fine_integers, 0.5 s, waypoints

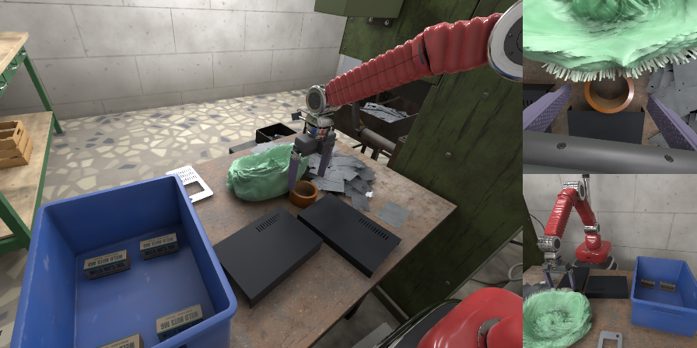R 57 -610 91, 0 0 -100, -100 -9 0, 126. Camera 540 -135 593, -43 -67 -60, -87 49 7
5709,-61048,9088,-23169,21191,39,12582

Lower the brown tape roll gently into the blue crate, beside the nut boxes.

6002,-61036,2567,-23065,21259,73,8000
